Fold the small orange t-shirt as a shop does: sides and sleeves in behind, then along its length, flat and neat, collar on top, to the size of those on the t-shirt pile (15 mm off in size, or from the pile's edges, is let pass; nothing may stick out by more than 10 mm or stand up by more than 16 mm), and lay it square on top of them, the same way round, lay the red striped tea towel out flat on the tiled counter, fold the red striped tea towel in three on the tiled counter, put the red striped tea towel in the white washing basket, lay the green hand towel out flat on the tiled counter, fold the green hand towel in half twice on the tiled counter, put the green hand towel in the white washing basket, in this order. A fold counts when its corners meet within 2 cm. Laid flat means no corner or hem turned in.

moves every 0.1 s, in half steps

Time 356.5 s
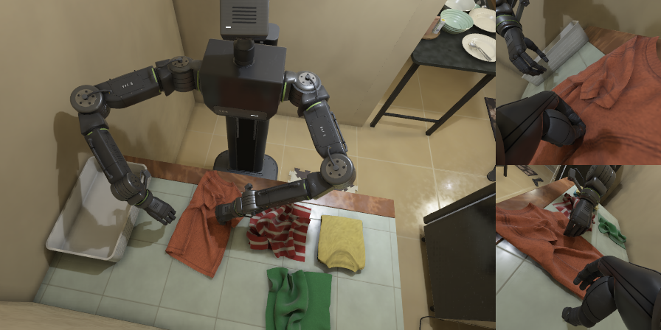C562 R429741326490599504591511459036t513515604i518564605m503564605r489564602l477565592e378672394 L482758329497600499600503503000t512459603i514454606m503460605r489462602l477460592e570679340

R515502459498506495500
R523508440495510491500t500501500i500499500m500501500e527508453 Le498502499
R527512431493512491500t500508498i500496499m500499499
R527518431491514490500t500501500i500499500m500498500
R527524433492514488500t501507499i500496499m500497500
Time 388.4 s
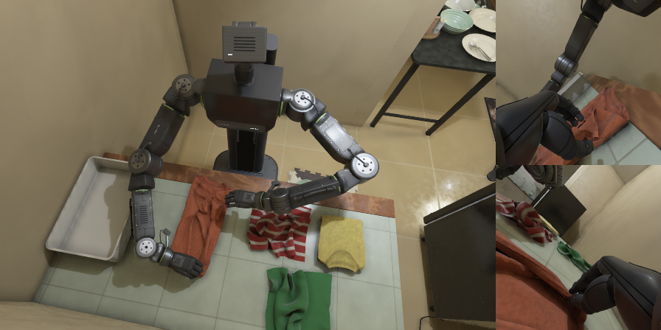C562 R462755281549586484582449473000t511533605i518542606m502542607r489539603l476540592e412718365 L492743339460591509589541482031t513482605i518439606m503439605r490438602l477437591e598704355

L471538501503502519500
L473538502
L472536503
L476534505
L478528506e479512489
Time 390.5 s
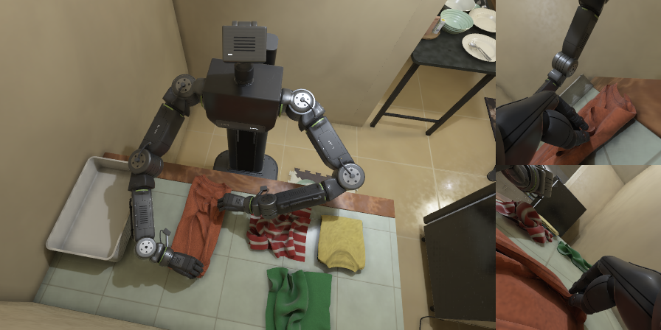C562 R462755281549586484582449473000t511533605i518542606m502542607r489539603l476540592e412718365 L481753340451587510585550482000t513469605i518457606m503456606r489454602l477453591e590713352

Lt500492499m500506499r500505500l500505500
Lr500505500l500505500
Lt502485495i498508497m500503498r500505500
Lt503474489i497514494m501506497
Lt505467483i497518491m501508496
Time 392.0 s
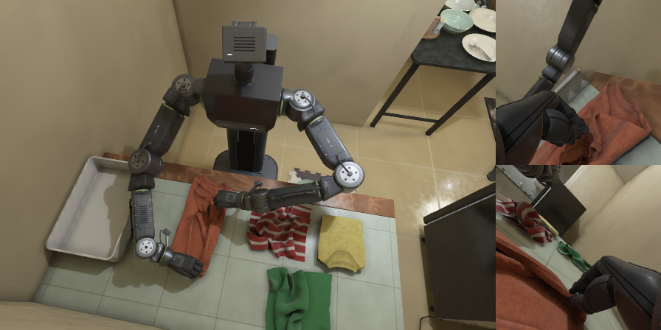C562 R462755281549586484582449473000t511533605i518542606m502542607r489539603l476540592e412718365 L477748341465593508591536481000t511458603i518462604m502460605r489462602l477460592e585701346

L479474508495498476500e454414476
L482476507494498478500t502505502i500496501m502498500r500496500l500498500
Ll500497500
L496492505498500490500t502499500i499500500m502500499l500497500
Lt503494497i499506498m501503498
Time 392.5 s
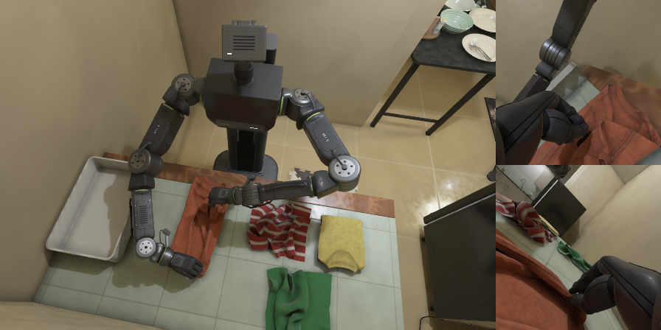C562 R462755281549586484582449473000t511533605i518542606m502542607r489539603l476540592e412717364 L474745342476597505595524481000t511460603i518457606m504458606r489458602l477457591e577687342

Lt501499499i500503499m500501499
Lt501502500i500502500
Lt501501500m499501500
hold
Lt500501500m499500500
Lt500501500i501499500
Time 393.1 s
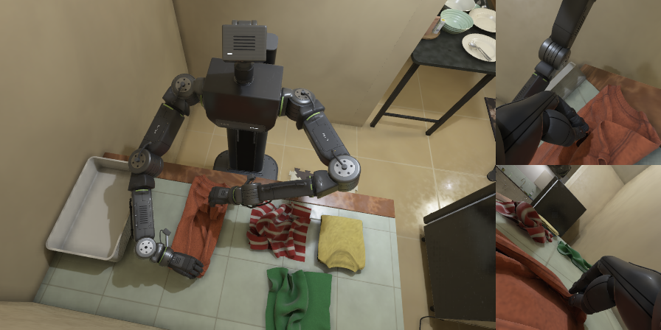C562 R462755281549586484582449473000t511533605i518542606m502542607r489539603l476540592e412717365 L474745342477597505595524481000t511461603i518459605m502458606r489458602l477456591e577687342

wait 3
Lt500501500
hold
hold
Lt500500499
hold
Lt500499499
L502498501501500503500t500499500i501498501r500499500
L512494497500500504500t500507501i502492502m499493501r499492501l499493502
L527490494501498507500t499522502i502480503m500480502r500485501l498484502
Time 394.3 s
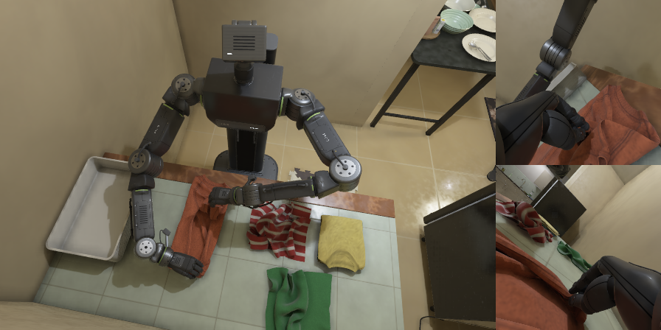C562 R462755281549586484582449473000t511533605i518542606m502542607r489539603l476540592e412717365 L475745341475597505595525481000t510465603i520456606m501454606r489454603l476452593e578688343

L538490492502498512500t500531501i501471502m500474501r500477500l500475500
L543492490503498514500t500525500i501476500m500480499l501480499
L543496490503498514500t501513500i499484498m501488499r501490499l501488498
L541500489503496514500i498493497m501495499r500493499l501495499
L537508490502496516500t501501500i498497498
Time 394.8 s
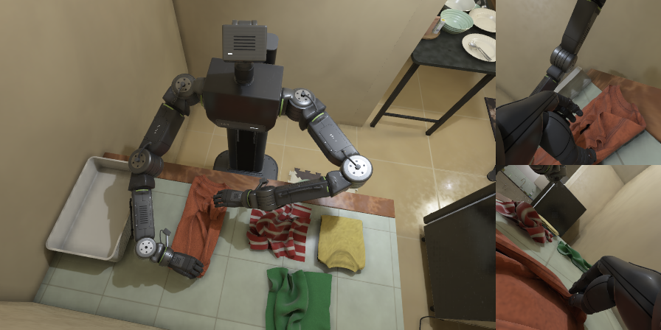C562 R462755281549586484582449473000t511533605i518542606m502542607r489539603l476540592e412717365 L484743339466594506592535484052t511493604i519429606m502429606r489431602l476428592e589695348

L533516490504494517500t501500500
L528522490502496516500
L521524492503496514500i499500500
L513518495t501499501i499501500m501501500
hold
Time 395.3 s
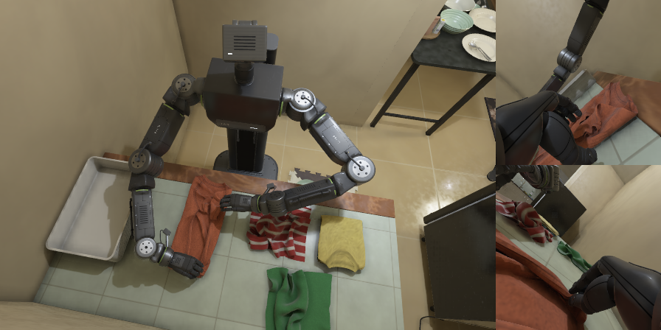C562 R462755281549586484582449473000t511533605i518542606m502542607r489539603l476540592e412717364 L488747337456590507589544487051t512493604i518429606m503429606r489429602l477428592e596704353

hold
hold
hold
L494502499
L486506496
L481508494
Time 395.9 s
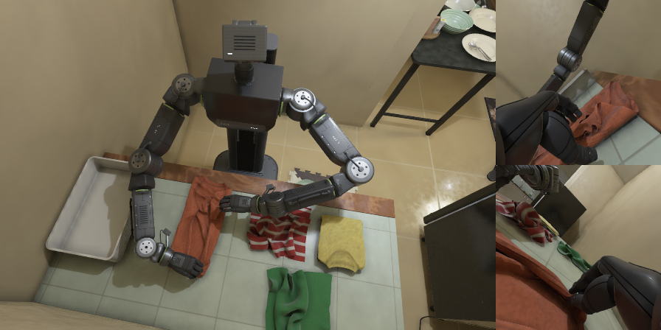C562 R462755281549586484582449473000t511533605i518542606m502542607r489539603l476540592e412717364 L488748336456590507589544487050t512492605i518429606m504429606r489429602l477428592e595705353

L477510492
L473510493e473504482
L470510494e472498479
L468508497e469502480
L468508499e470506483
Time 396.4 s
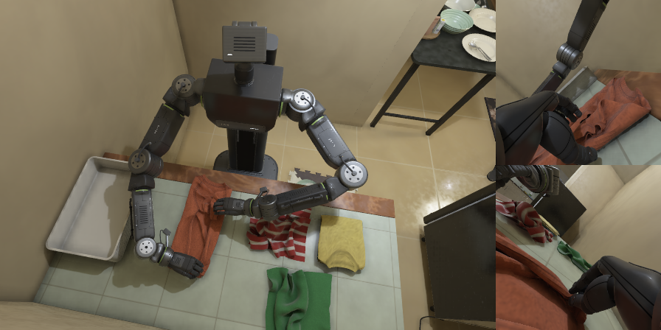C562 R462756281548586484582449473000t511533605i518542606m502542607r489539603l476540592e412718365 L481751335456590507589544487050t512492605i518429606m504429606r489429602l477428592e590706349

L467506501e470502483
L464506502e468500482
L463504504e464502482
L463502506
L464500508
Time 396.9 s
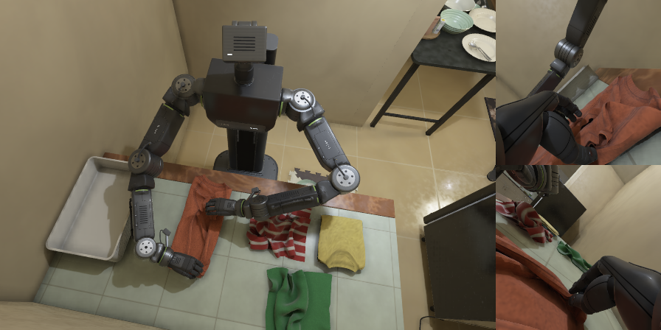C562 R462755281549586484582449473000t511533605i518542606m502542607r489539603l476540592e412718365 L474752335456590507589544487050t512492605i518429606m504429606r489429602l477428592e583706346

L467498510
L469494511
L472492510
L476490509
L481490509
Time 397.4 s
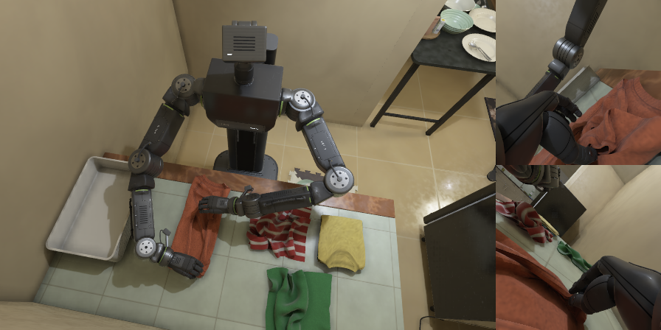C562 R462755281549586484582449473000t511533605i518542606m502542607r489539603l476540592e412718365 L468751336456590507589544487050t512492605i518429606m504429606r489429602l477428592e578704343

L486492507
hold
hold
L501498503
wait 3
L492496503
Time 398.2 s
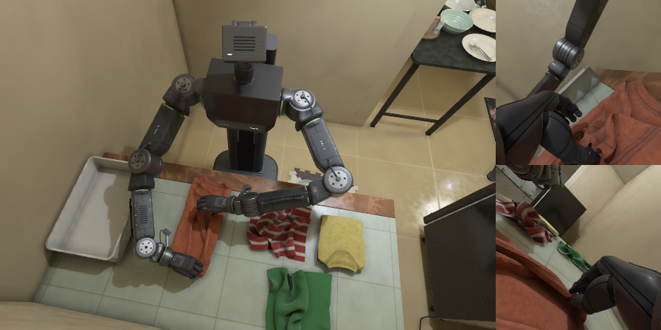C562 R462755281549586484582449473000t511533605i518542606m502542607r489539603l476540592e412718365 L466750337456590507589544487050t512492605i518429606m504429606r489429602l477428592e576703342

L485492504
L478490506
L475490509
L472492510
L470492513
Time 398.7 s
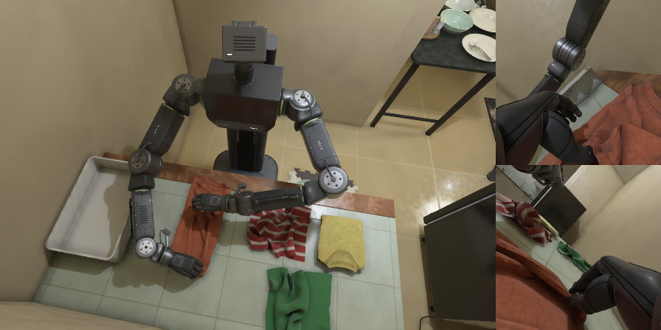C562 R462755281549586484582449473000t511533605i518542606m502542607r489539603l476540592e412718365 L461749338456590507589544487050t512492605i518429606m504429606r489429602l477428592e572701341

L468494513e463482489
L466494514
L466496514
L466496514
L466498514
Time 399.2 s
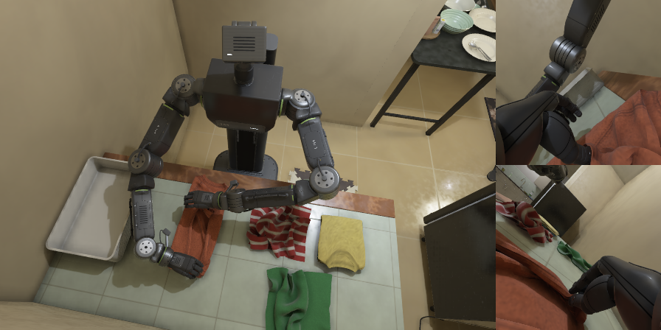C562 R462755281549586484582449473000t511533605i518542606m502542607r489539603l476540592e412718365 L454748340456590507589544487050t512492605i518429606m504429606r489429602l477428592e564697339

L468498513
L470500513
L473502512
L476504511
L478504510
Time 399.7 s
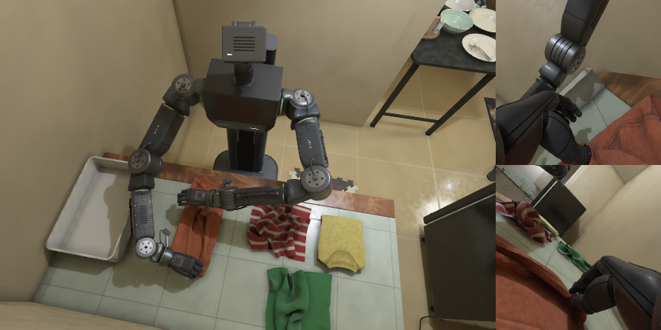C562 R462755281549586484582449473000t511533605i518542606m502542607r489539603l476540592e412718365 L448749342456590507589544487050t512492605i518429606m504429606r489429602l477428592e557695338

L485502509
hold
L498498504
hold
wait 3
L504498502
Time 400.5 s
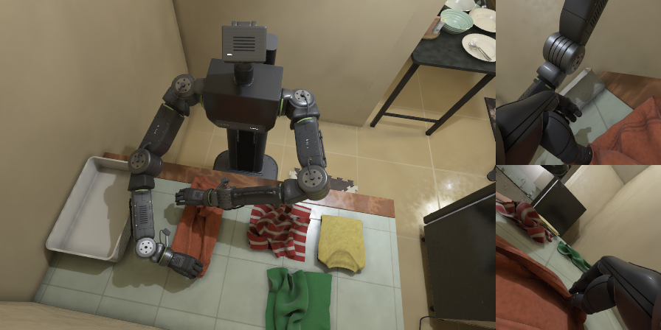C562 R462755281549586484582449473000t511532605i518542606m502542607r489539603l476540592e412718365 L446749343456590507589544487050t512492605i518429606m504429606r489429602l477428592e555694337

hold
hold
hold
hold
L506500501
L512502497
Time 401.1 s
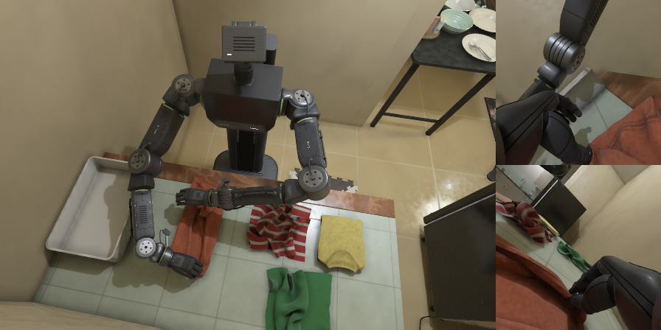C562 R462755281549586484581449473000t511533605i518542606m502542607r489539603l476540592e412718365 L447749343456590507589544487050t512492605i518429606m504429606r489429602l477428592e556694337

L518502494
L520500493
L521494492
L521486492
L521480492
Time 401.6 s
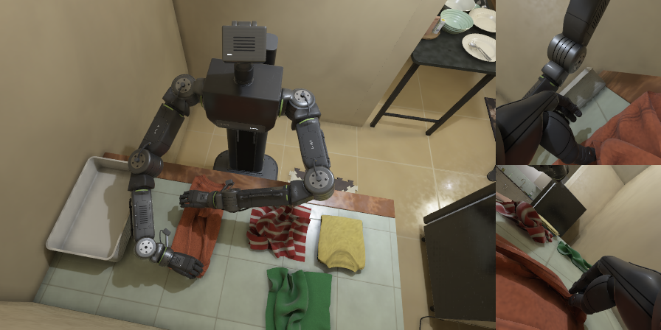C562 R462755281549586484582449473000t511533605i518542606m502542607r489539603l476540592e412718365 L451748340456590507589544487050t512492605i518429606m504429606r489429602l477428592e560697338

L521478492
L518476493
L518476493
L518476494
L517474496
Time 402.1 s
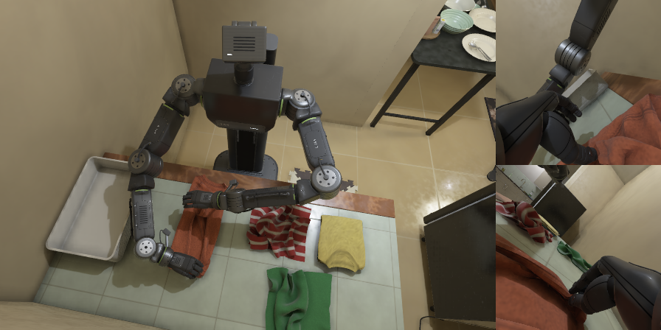C562 R462755281549586484582449473000t511533605i518542606m502542607r489539603l476540592e412718365 L455743338456590506589544487050t512492605i518429606m504429606r489429602l477428592e565696339

L515474496
L514476497e514486502
L512478498e510488502
L509480499
L506486501
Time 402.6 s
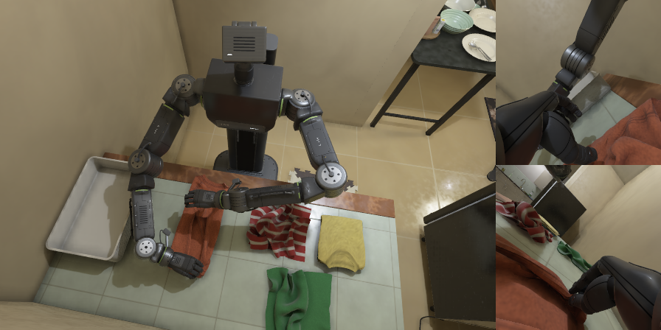C562 R462755281549586484582449473000t511533605i518542606m502542607r489539603l476540592e412718365 L457739337456590506589544487050t512492605i518429606m504429606r489429602l477428592e568693339

hold
hold
hold
L504498502500498500500t500501500i500499500m500501500r500501500
R500496504t505532483i498482491m502491494r500502500l500503500 L517494490501492498500t500496500i500504500m500505500r500505500l500505500
R498496504t503513494i500500499m501504498r499510501l498511501 L535490478502484494500
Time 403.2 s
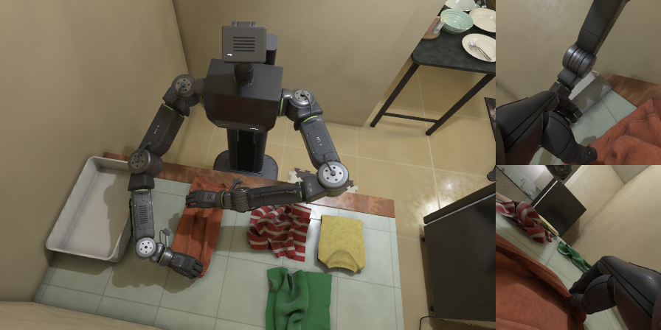C562 R462755281549586484582449473000t512533605i518543606m505544607r489540602l476541592e412718365 L459738336457590506589544489046t512491605i518431606m504432606r489432602l477431592e569692340

R496496505t501490500i500515501m500516499r499518501l499520501 L550484465503478493500i500504500m500506500r500505500
R494496504t501483500i500519499r500522501l501520500 L559482458504474491500t500496500i500505500r500504500l500503500
R493494506t501478500i499518498m499516499r501515499 L563482455504472491500t500496500l500503500
R491494505t500489500i499509499m500508499l501507499 L566482452503470488500t500496500
R491494505i500502500m500503500 L565482450503466488500t500493499i500504499m500502499
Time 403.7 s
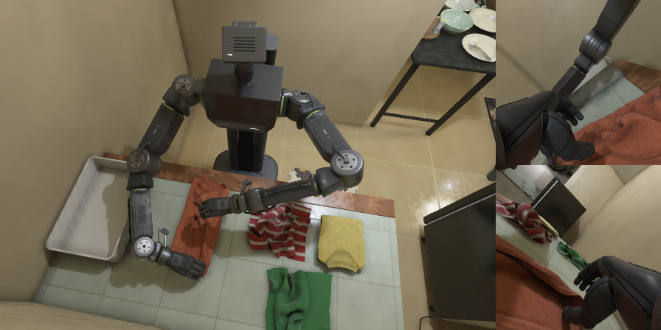C562 R461755282549586484582449473036t513515604i517564605m503563605r489563602l476564592e411718365 L472735327462593500592538508035t513485605i518437606m504437606r489437602l477435592e577680343

R491494505 L563482449506464487500t500499500i500501500m500500499
R491496505 L558486451506464487500
R491496505t500501500 L554488451507464488500t500502500i500499500
R491496505 L551492452507464488500
R491494505 L547492451507462488500
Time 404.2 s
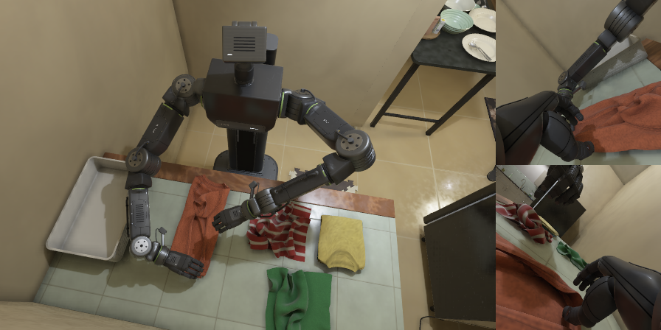C562 R459754282549586484582449473034t513516604i518563605m503563605r489563602l476565592e410717366 L484733315470595496589529534034t512484604i518438605m504437605r489437602l477435592e578664349

R491494505 L544492454509462489500
R489494504 L541492455509464489500
R491496505 L534494460508468491500
R492496503 L529496467508472492500e469466511
R494496504 L523498471506474492500e478480506
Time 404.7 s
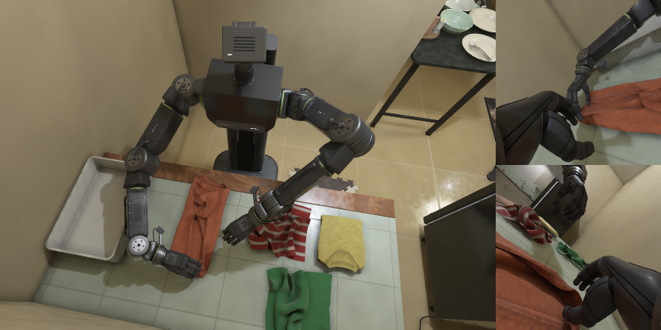C562 R457754282549586484582449473034t513516604i518563605m503563605r489563602l476565592e409717366 L492732307477597497580521557034t512484604i518438605m504437605r489437602l477435592e572651354

R494496504 L521496472506472492500e492496499
R494496504 L519496471505472493500e507510494
R494498504 L516496472505472493500e515522489
R496498505 L514500478504478495500e514524488
L507500488502486496500e508518492
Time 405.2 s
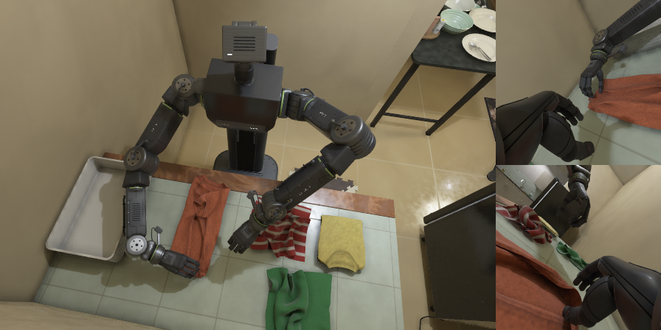C562 R455753283549586484582449473034t513516604i518563605m503563605r489563602l476565592e408717366 L495731301482598497570514570034t512484604i518438605m504437605r489437602l477435592e573653353

L503498497
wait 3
R501498503
hold
hold
L500502504
